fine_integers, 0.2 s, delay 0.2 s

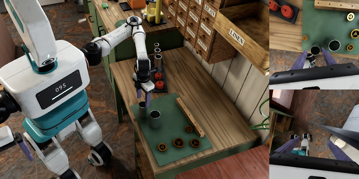R 300 -310 396, -1 0 -100, -22 -97 0, 128. L 266 374 134, 0 1 -100, 98 -20 -1, 65. Base. Camera 852 -265 1128, -49 48 -72, 71 70 -2
29998,-31005,39635,-31214,3553,93,12800,26563,37354,13445,-24246,-19828,-21,6520,0,0,0

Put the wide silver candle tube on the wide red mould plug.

29987,-30996,39642,-31209,3552,95,12800,26903,36719,13345,-24320,-19836,-40,6520,-24,1,0
